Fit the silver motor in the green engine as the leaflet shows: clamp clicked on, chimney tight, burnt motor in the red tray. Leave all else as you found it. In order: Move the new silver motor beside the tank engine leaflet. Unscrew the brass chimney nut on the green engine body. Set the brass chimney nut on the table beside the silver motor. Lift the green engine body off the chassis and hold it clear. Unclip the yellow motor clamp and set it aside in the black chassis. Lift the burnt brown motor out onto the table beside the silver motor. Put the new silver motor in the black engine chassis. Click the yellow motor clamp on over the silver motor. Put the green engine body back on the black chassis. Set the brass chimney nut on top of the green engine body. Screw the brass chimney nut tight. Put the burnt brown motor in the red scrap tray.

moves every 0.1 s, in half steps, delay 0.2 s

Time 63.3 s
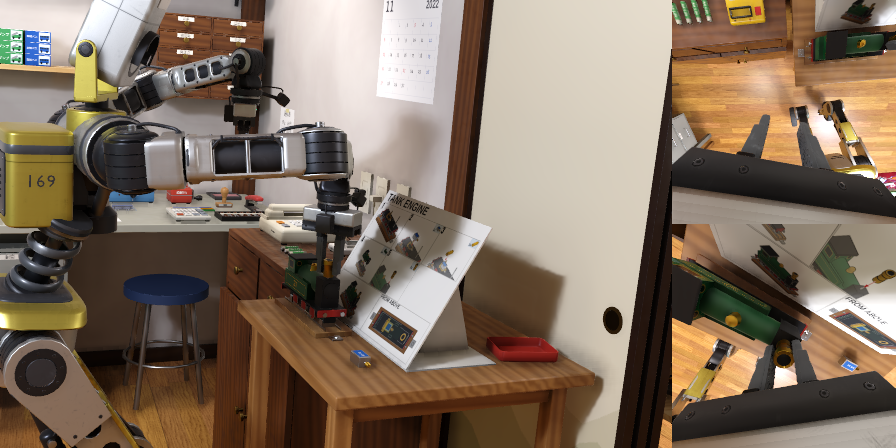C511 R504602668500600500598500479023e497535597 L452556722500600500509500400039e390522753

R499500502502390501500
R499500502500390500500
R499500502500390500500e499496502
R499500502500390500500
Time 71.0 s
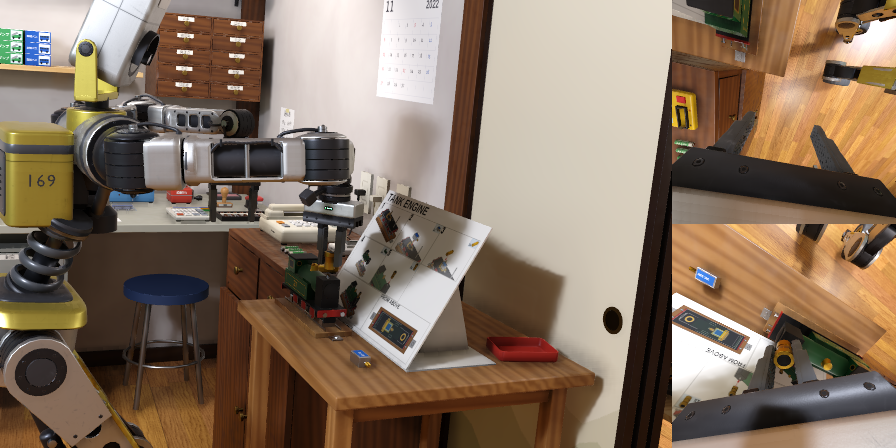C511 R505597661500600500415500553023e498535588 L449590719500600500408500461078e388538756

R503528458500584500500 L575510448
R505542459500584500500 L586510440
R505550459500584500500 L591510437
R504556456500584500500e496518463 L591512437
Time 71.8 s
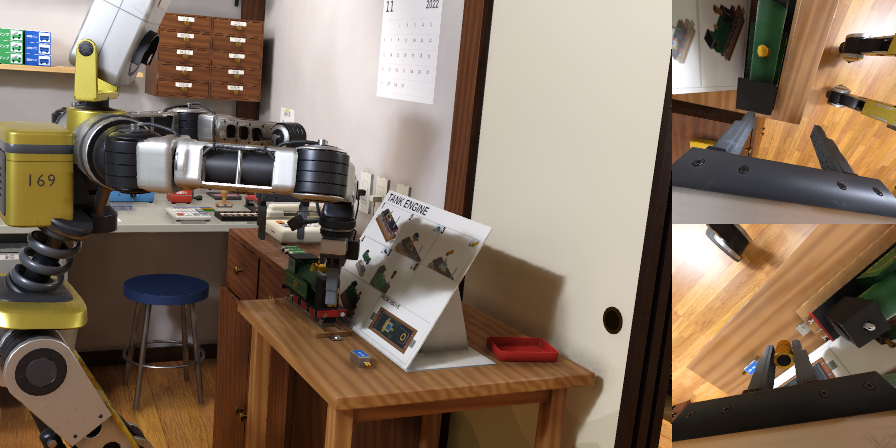C511 R507614642500600500525500597023e497542571 L482594696499600500408499461078e425540735

R501538483500522500500 L549518467
R501520494500508500500 L526516485
R501508498 L508512497
L502506501
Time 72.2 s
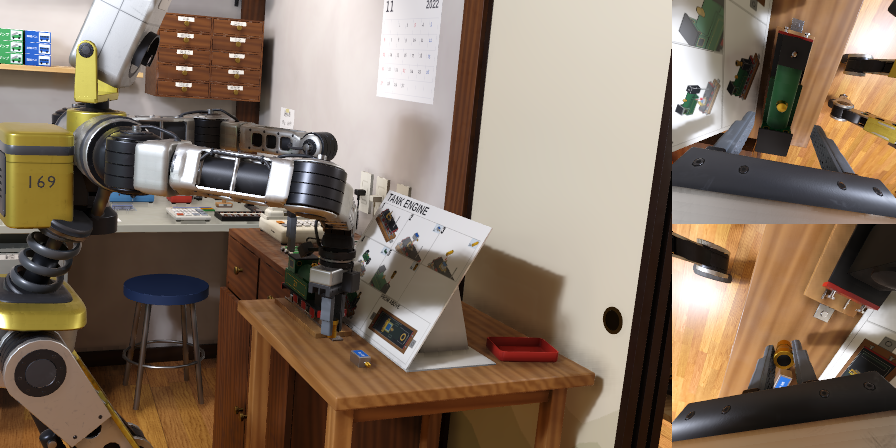C511 R507624636500600500553500585023e496546568 L496597687499600500408499461078e434542723

hold
L500500500
hold
hold
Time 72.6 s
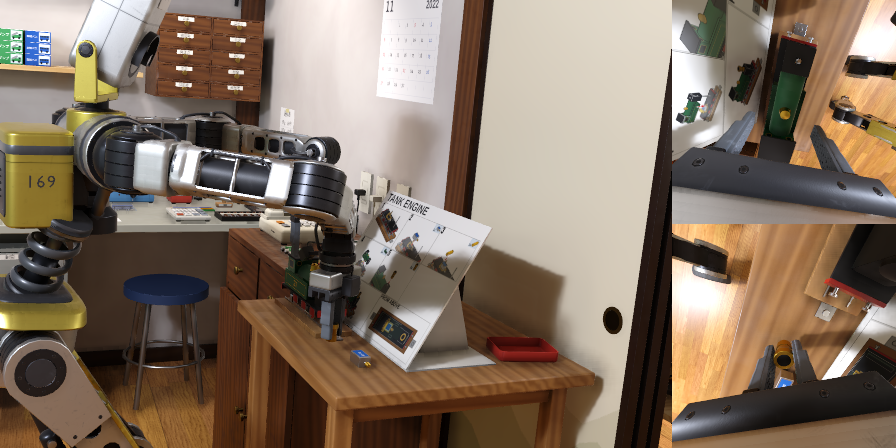C511 R507625636500600500553500585023e496546568 L496598687500600500408500461078e434543723

R500504500 L499516502
R500508500 L499532502
R500514500 L499548502
R500516500 L499556502
R500514500 L498558499
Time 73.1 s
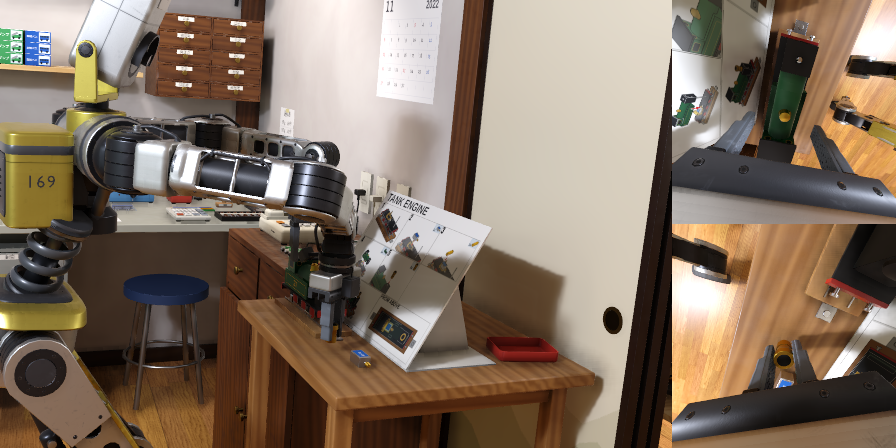C511 R507626636500600500553500585023e496547569 L496603687500600500408500461078e434546723

R500510500 L498552499
R500508500 L500540500
R500508500 L500528500
R500506500 L500516500
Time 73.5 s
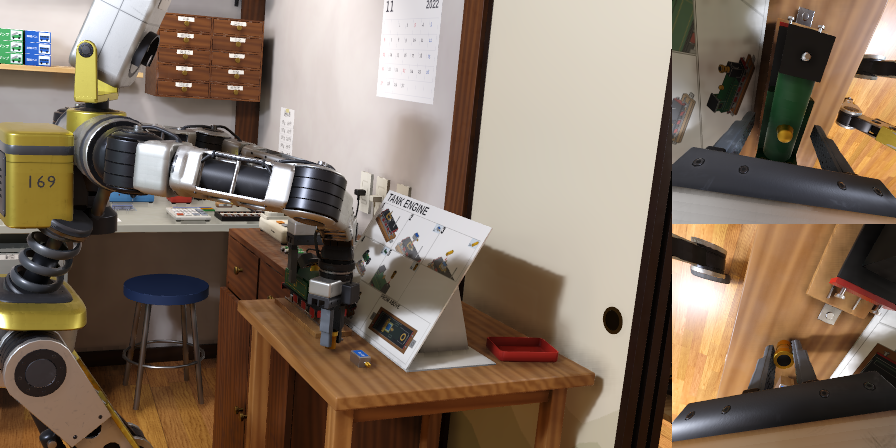C511 R507629636500600500553500585023e496548569 L496615687500600500408500461078e434551722

R500506500
hold
hold
L502500501500500500460
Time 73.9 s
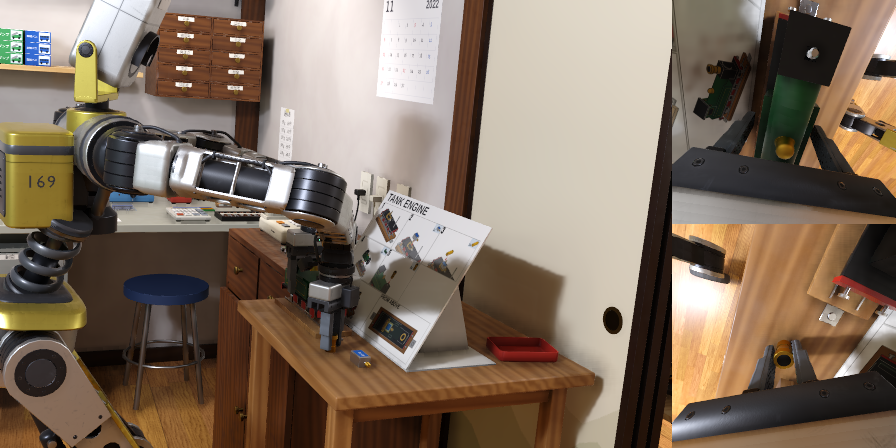C511 R507631636500600500553500585023e496549569 L496618687500600500408500461078e434553722

L502500501500500500460
L500500500500500500460
hold
L500500500500500500460
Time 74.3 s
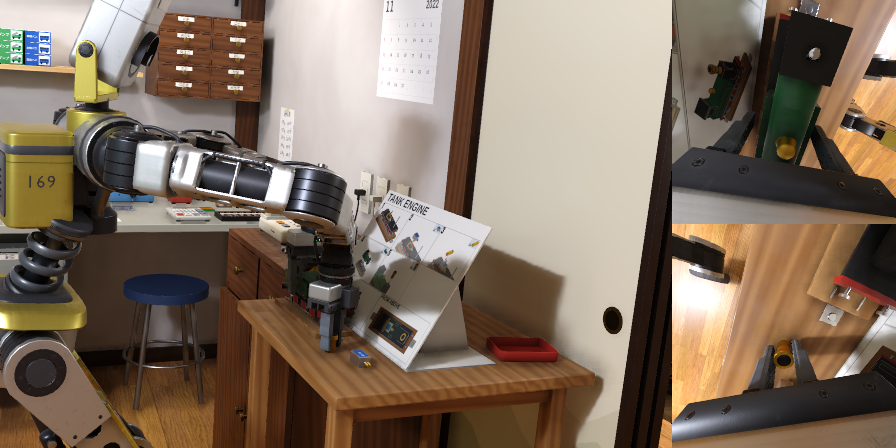C511 R507631636500600500553500585023e496549569 L496618687500600500408500461073e434553722

L500500500500500500490
L500500500500500500490
L500500500500500500490
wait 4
R500500500500500500518 L500480500
L500460500
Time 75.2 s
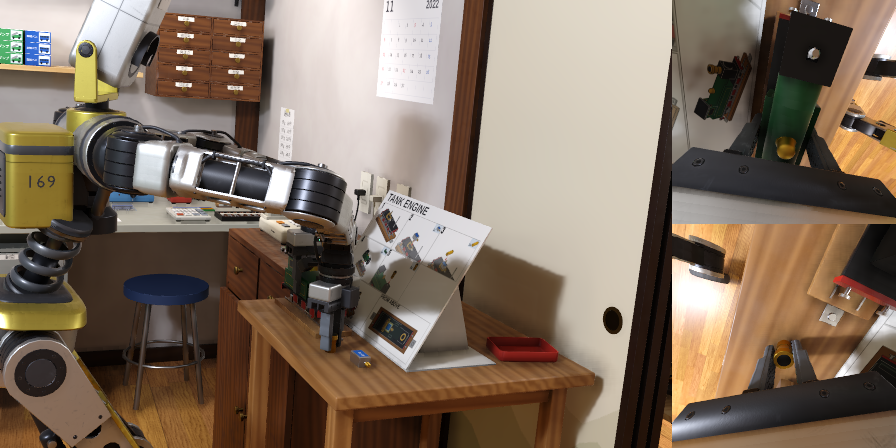C511 R507631636500600500553500585023e496549569 L496618687500600500408500461056e434553722

L500440500
L500430500
L497430501
L492436503
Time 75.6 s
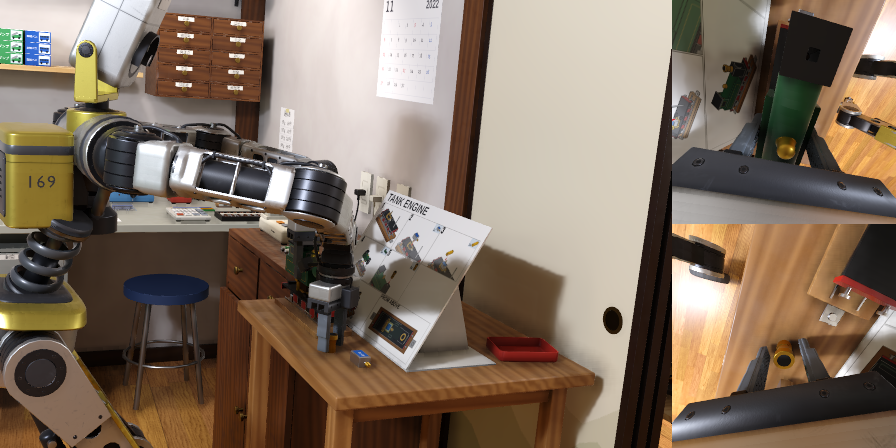C511 R507631636500600500553500585041e496549569 L496606687500600500408500461056e434547723

L476454515e482472527
R500498500 L455472533e466478546
R499482502 L433484547
R498460504500500500522 L418486556
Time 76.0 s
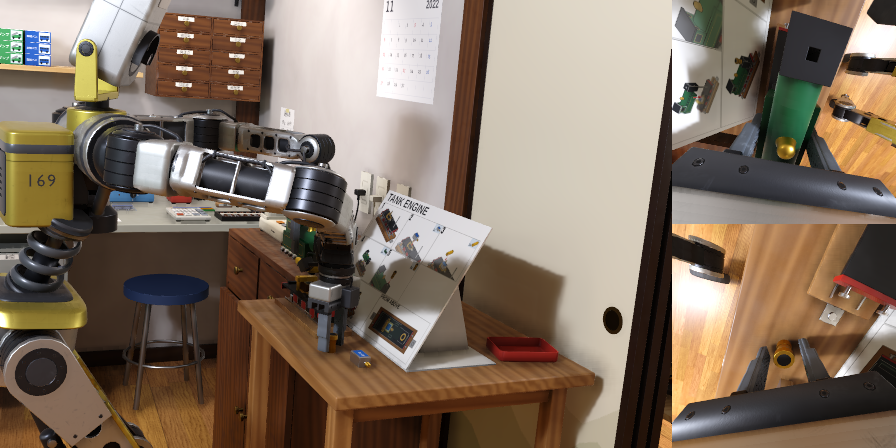C511 R508630636500600500553500585041e496548570 L491596691500600500408500461056e430541730

R496434520500504500500 L410484561
R490420537500508500500 L409486563
R485418559500514500500 L409486563
R481424573500520500500 L410486561
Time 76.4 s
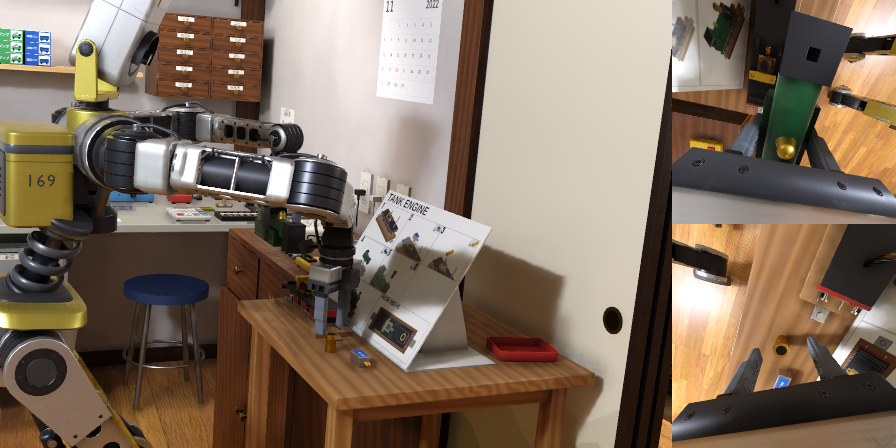C511 R506617640500600500556500583063e497543571 L472593704501600500408501461056e413539745

R479430582500524500500 L413486558
R477438586500528500500 L421488555
R476460594500532500500 L440490541
R474484602500536500500e490488601 L462492527
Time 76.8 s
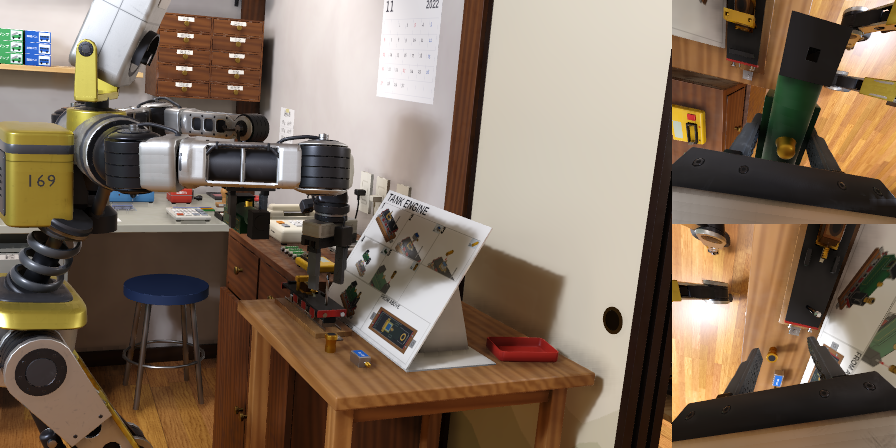C511 R502602657500600500570500572063e498537586 L453590716501600500408500461056e392539755

R473502606500536500500 L481496513
R473508606500534500500
R475512601500530500500
R478514589503524499500
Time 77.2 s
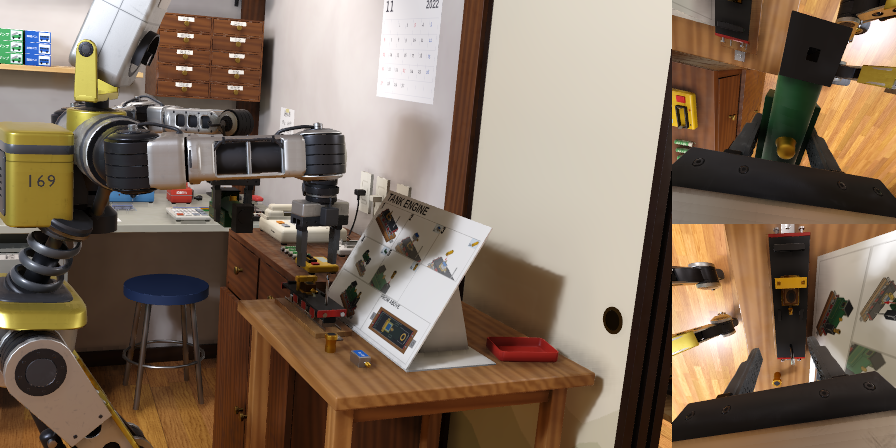C511 R496600680500600499586501550063e495537609 L448590720500600500408500461056e386539757

R484520561503514499500
R493524532501506498500
R499518513
hold
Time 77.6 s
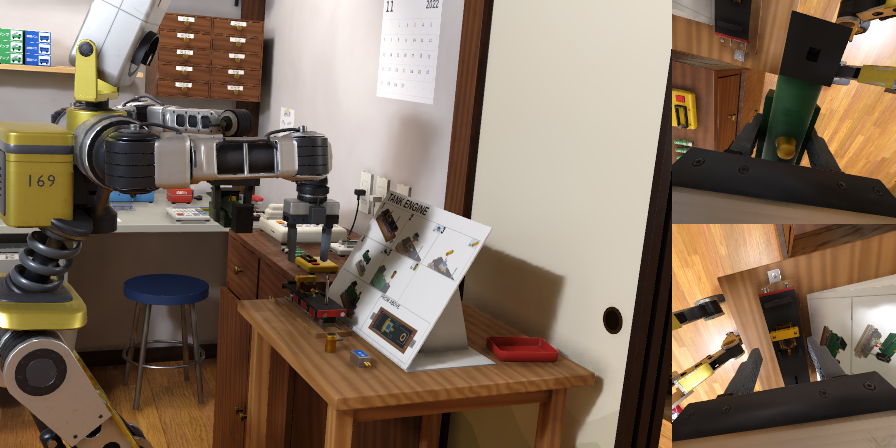C511 R493604694500600499592500539063e489540623 L448590720500600500408500461056e386539757

R502500501502500501500
hold
R500500500
hold
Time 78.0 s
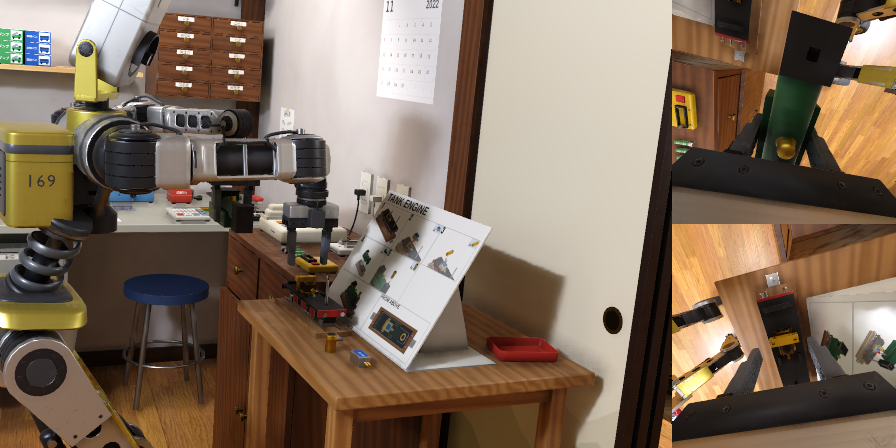C511 R493605695500600500592500539063e488541624 L448590720500600500408500461056e386539757

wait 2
R498520499
R498538499
R500540500
R500530500
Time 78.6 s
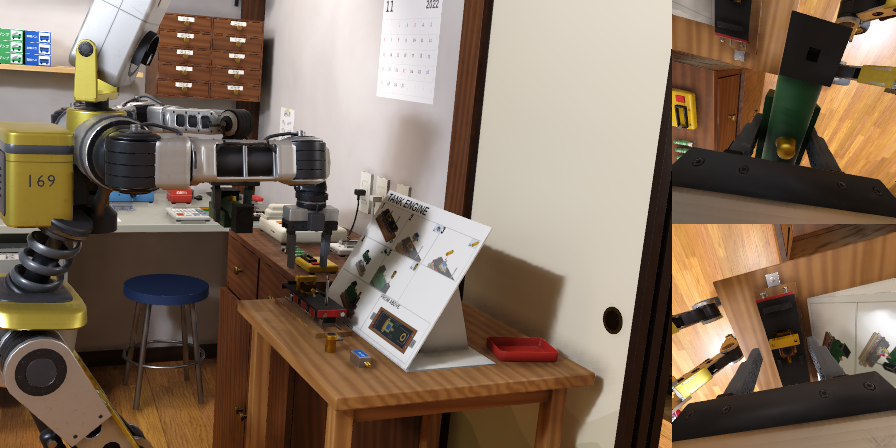C511 R492609695500600500592500539063e488543624 L448590720500600500408500461056e386539757

R500518500
hold
hold
R500500500500500500460
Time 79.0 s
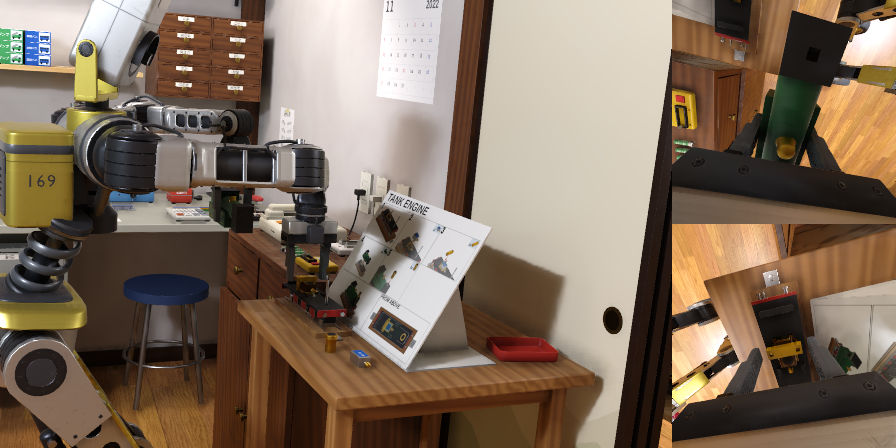C511 R493614695500600500592500539063e488545624 L448590720500600500408500461056e386539757

R500500500500500500460
R498500499500500500460
R498500499500500500490
R498500499500500500490
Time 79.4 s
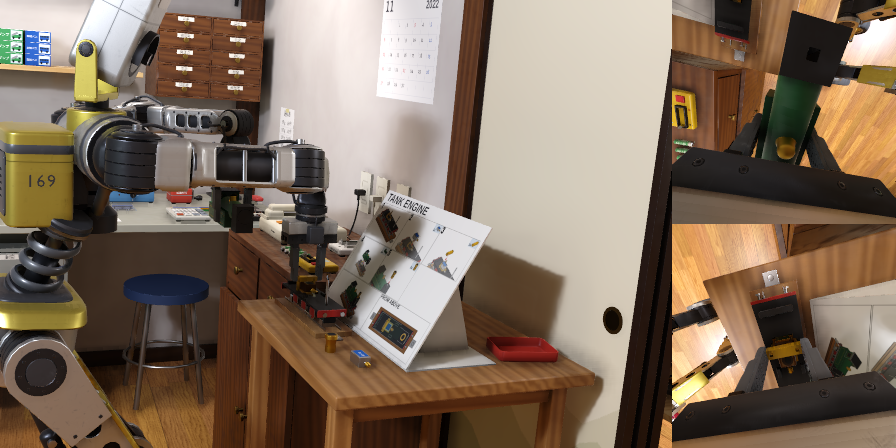C511 R493614695500600500592500539045e488545624 L448590720500600500408500461056e386539757

R500500500500500500490
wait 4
R500486500
R499472497
R504474486
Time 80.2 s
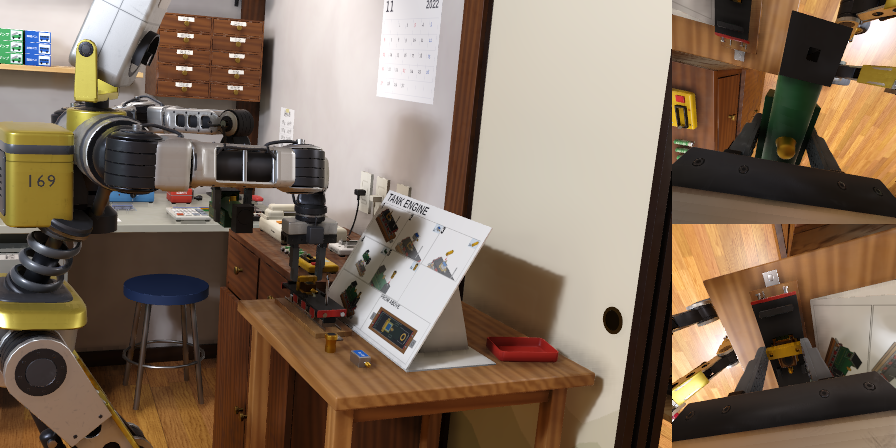C511 R493613695500600500592500539045e488545624 L448590720500600500408500461056e386539757

R512486473
R524500451
R531508435
R532514429
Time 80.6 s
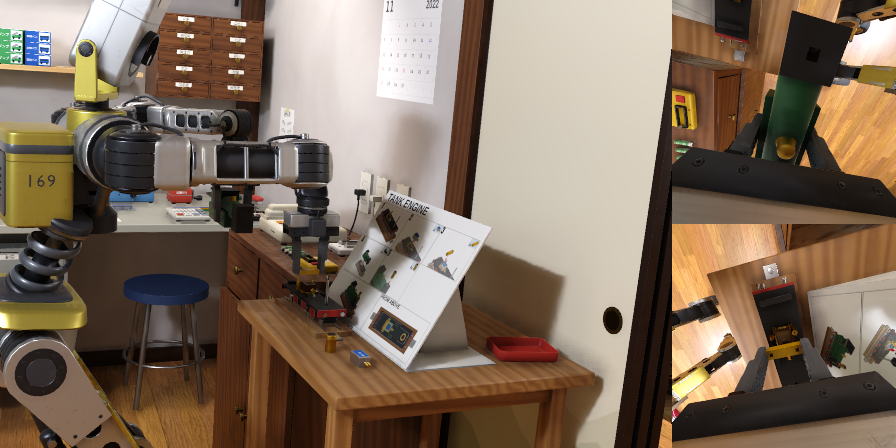C511 R495609689500600500592500539045e492542618 L448590720500600500408500461056e386539757

R526516435
R517522457
R508524482
R502518495
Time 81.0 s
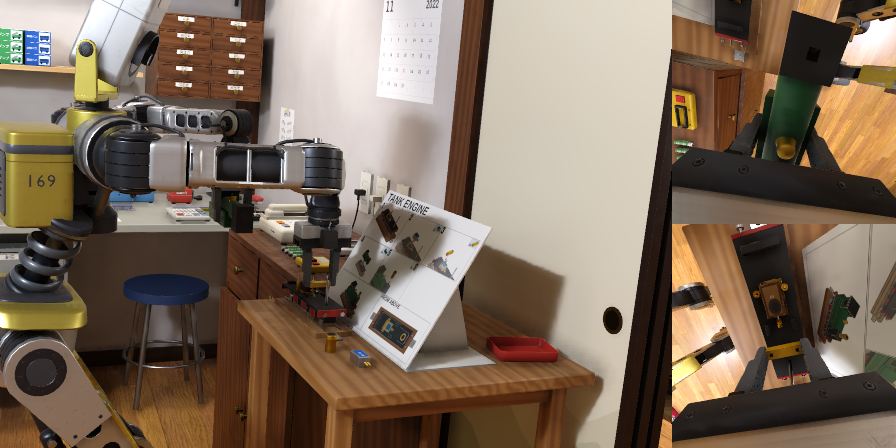C511 R501613676500600501592500539045e496543605 L448590720500600500408500461056e386539757

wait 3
R500500500
hold
hold
R500508500
R500516500
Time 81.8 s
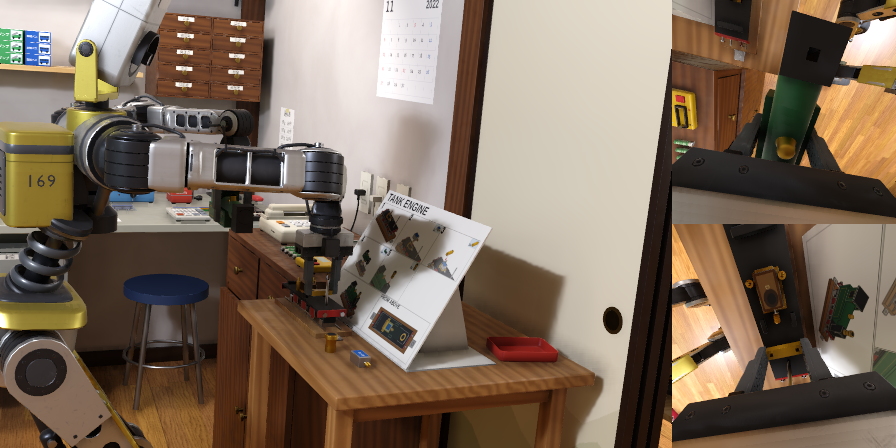C511 R501615675500600500592500539045e496544605 L448590720500600500408500461056e386539757

R500518500
R500514500
hold
R500502500
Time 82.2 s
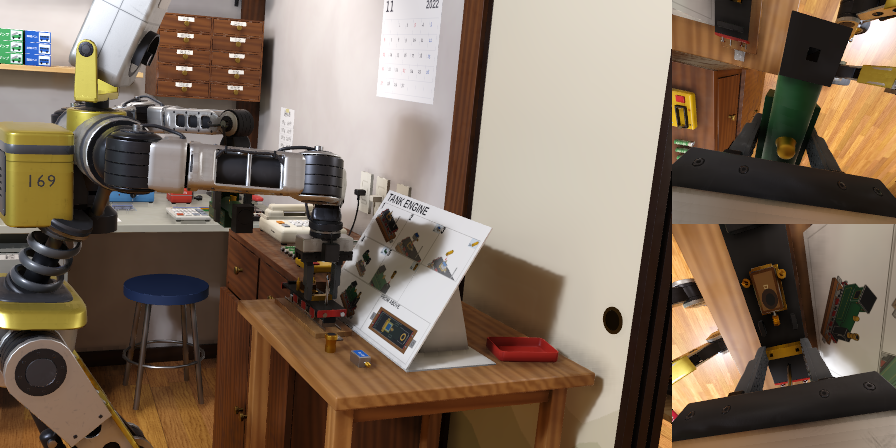C511 R501619675500600500592500539045e496546605 L448590720500600500408500461056e386539757

hold
hold
R500500500500500500515
hold
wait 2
